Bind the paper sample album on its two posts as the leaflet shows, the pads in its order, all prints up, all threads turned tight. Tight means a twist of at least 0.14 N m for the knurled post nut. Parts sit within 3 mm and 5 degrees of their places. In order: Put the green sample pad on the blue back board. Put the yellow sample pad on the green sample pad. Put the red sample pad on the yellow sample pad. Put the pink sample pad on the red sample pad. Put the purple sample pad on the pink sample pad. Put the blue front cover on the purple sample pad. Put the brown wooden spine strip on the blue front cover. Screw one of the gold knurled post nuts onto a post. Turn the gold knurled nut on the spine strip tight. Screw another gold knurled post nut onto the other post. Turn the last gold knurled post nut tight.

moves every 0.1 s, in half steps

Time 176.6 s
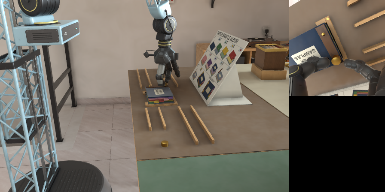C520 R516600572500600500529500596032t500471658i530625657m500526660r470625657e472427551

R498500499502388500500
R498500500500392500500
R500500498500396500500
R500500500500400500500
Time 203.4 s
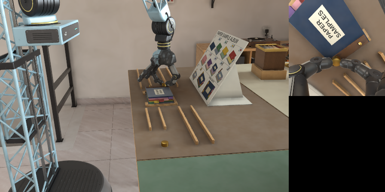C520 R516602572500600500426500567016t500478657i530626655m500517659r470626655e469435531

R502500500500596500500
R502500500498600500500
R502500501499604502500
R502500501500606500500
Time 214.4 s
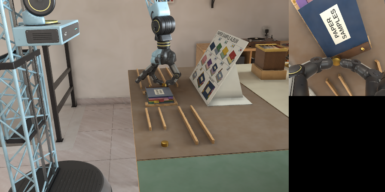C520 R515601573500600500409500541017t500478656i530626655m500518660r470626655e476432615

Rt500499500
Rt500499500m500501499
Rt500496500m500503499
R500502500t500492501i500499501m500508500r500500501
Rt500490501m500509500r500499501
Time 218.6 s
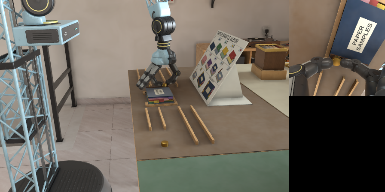C520 R515602573500600500406500465015t500479657i530626656m500517660r470620661e476428604

hold
R500500500500542500500
R500502500500586500500e501514539
R500502502500606500500
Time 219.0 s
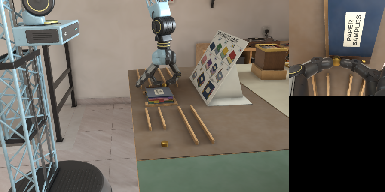C520 R515602573500600500400500503015t500479657i530626656m500517659r470621660e476430608

R502502500500602500500
R502502500500570500500
hold
hold
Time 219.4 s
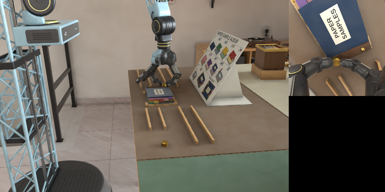C520 R515602573500600500409500541015t500479657i530626656m500517660r470621660e476433615

hold
Rt500509496m500484492r500503497
Rt500501500m500498500r500501500
Rt500499500m500500501r500500501
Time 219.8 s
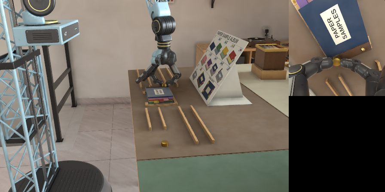C520 R516602573500600500409500541016t500479657i530626656m500519660r470621660e476433615

Rm500500499
Rt500498500m500500499
hold
Rt500495500m500503499r500501499
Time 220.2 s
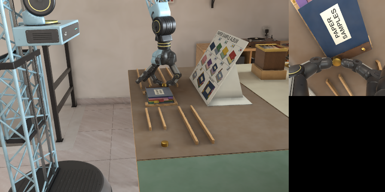C520 R516602573500600500409500541020t500477657i530626656m500520660r470619662e476433615

Rt500490502i500499500m500508500r500503497
Rt500491501i500499501m500510500r500504496
Rt500496500m500506500r500505496
Rm500501500
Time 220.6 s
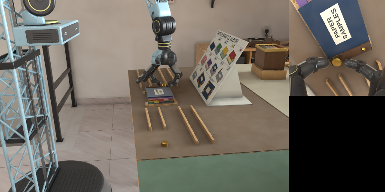C520 R516602573500600500409500541036t500469657i530626656m500529660r470620661e476433615

Rt500501500
Rr500504496
hold
Rr500504497
Rr500505496
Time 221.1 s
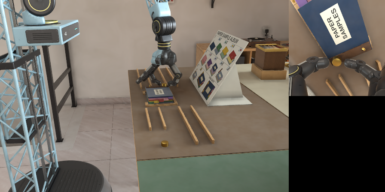C520 R516602573500600500409500541034t500470658i530625657m500528660r470623659e476433615

Rr500503497
hold
Rr500501499
hold
hold
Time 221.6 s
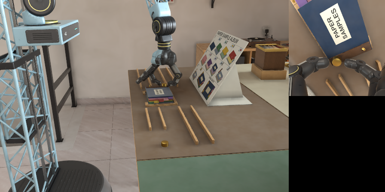C520 R516602573500600500409500541034t500470658i530625657m500528660r470623658e476433615

R499482494500496500500
R497466480500488500500r500502498
R498464447500468500500
R496478413500448500500
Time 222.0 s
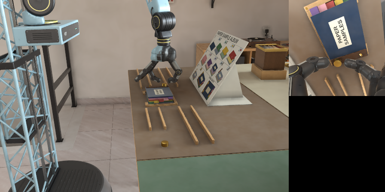C520 R515597566500600500404500526034t500470658i530625657m500528660r470623659e474429612

R498486389500436500500
R497488382502430500500
R494490380500426500500
R492492381500426500500
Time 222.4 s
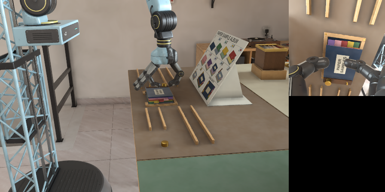C520 R514594542500600500403500476034t500470658i530625657m500528660r470623659e476425588

R494494378500426500500
R495494374500426500500
R495496374500424500500
R493498374500424500500
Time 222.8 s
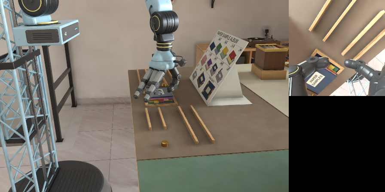C520 R513593516500600500430500429034t500470658i530625657m500527660r470623659e474425565

R493500374500422500500
R495500374500422500500
R495502374500424500500
R495504374500424500500
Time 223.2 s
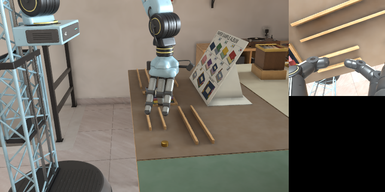C520 R511594490499600500478500402034t500470658i530625657m500527660r470623659e470428542

R493506374502424500500
R495506374502424500500
R493508374500424498500
R495510376500424498500
